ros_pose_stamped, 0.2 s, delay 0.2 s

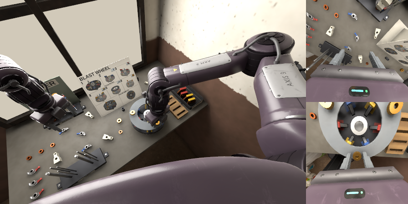R 381 -90 907, 0 0 -100, 54 -84 0, 36. L 437 306 984, 0 0 -100, 81 -59 0, 78. Base. Camera 126 -14 1479, 55 -12 -83, -21 -98 0
right_pose: {position: {x: 0.3812, y: -0.0901, z: 0.9071}, orientation: {x: 0.960, y: 0.279, z: -0.002, w: 0.001}}
right_gripper: {position: 0.0357}
left_pose: {position: {x: 0.4369, y: 0.3063, z: 0.9844}, orientation: {x: 0.891, y: 0.453, z: 0.001, w: 0.000}}
left_gripper: {position: 0.0779}
base: {forward: 0.0000, left: 0.0000, turn_left: 0.000}

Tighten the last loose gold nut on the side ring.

right_pose: {position: {x: 0.3809, y: -0.0898, z: 0.9066}, orientation: {x: 0.738, y: 0.674, z: -0.003, w: 0.002}}
left_pose: {position: {x: 0.4369, y: 0.3064, z: 0.9843}, orientation: {x: 0.891, y: 0.453, z: 0.001, w: 0.001}}
base: {forward: -0.0001, left: 0.0000, turn_left: 0.000}
